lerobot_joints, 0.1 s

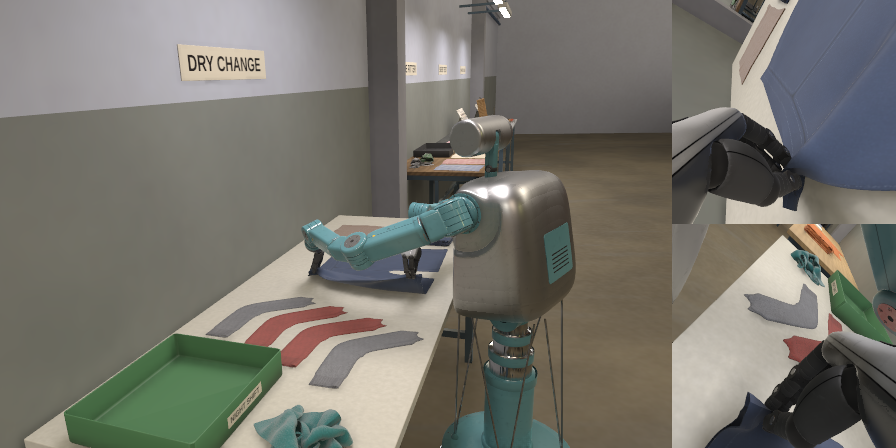R joints 78 1 -83 109 68 -66 4, 289 156 895, 0 0 -100, -19 98 0, 0, tips 13 32 124, 20 45 124, 8 48 125. L joints 72 30 -54 58 75 -55 -50, 694 230 848, 25 11 -96, -51 86 -3, 0, tips 18 -47 123, 21 -63 124, 4 -56 126. Torso joints 248. Base. Camera -692 1511 1539, 68 -69 -26, -72 -69 -5
{"right_j1.pos": 78.0, "right_j2.pos": 0.8, "right_j3.pos": -82.8, "right_j4.pos": 108.7, "right_j5.pos": 68.5, "right_j6.pos": -65.9, "right_j7.pos": 3.8, "right_grip.pos": 0, "right_thumb_x.pos": 13.1, "right_thumb_y.pos": 32.0, "right_thumb_z.pos": 123.6, "right_index_x.pos": 20.5, "right_index_y.pos": 45.0, "right_index_z.pos": 123.7, "right_middle_x.pos": 7.8, "right_middle_y.pos": 47.8, "right_middle_z.pos": 124.8, "left_j1.pos": 72.1, "left_j2.pos": 30.3, "left_j3.pos": -54.0, "left_j4.pos": 58.1, "left_j5.pos": 75.3, "left_j6.pos": -55.0, "left_j7.pos": -49.8, "left_grip.pos": 0, "left_thumb_x.pos": 17.5, "left_thumb_y.pos": -47.3, "left_thumb_z.pos": 122.8, "left_index_x.pos": 21.3, "left_index_y.pos": -63.0, "left_index_z.pos": 123.7, "left_middle_x.pos": 4.2, "left_middle_y.pos": -56.4, "left_middle_z.pos": 125.6, "t1.pos": 248.3, "forward.pos": 0.0, "left.pos": 0.0, "turn_left.pos": 0.0}

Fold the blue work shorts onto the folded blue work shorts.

{"right_j1.pos": 80.7, "right_j2.pos": 3.3, "right_j3.pos": -79.3, "right_j4.pos": 111.2, "right_j5.pos": 72.8, "right_j6.pos": -68.3, "right_j7.pos": 3.3, "right_grip.pos": 0, "right_thumb_x.pos": 18.0, "right_thumb_y.pos": 59.3, "right_thumb_z.pos": 112.8, "right_index_x.pos": 18.3, "right_index_y.pos": 29.0, "right_index_z.pos": 115.4, "right_middle_x.pos": 5.2, "right_middle_y.pos": 39.7, "right_middle_z.pos": 119.9, "left_j1.pos": 73.2, "left_j2.pos": 30.2, "left_j3.pos": -54.0, "left_j4.pos": 58.8, "left_j5.pos": 74.9, "left_j6.pos": -56.2, "left_j7.pos": -48.5, "left_grip.pos": 0, "left_thumb_x.pos": 18.3, "left_thumb_y.pos": -70.2, "left_thumb_z.pos": 110.7, "left_index_x.pos": 20.7, "left_index_y.pos": -52.1, "left_index_z.pos": 120.1, "left_middle_x.pos": 4.8, "left_middle_y.pos": -44.8, "left_middle_z.pos": 120.1, "t1.pos": 248.4, "forward.pos": 0.0, "left.pos": -0.1, "turn_left.pos": 0.0}
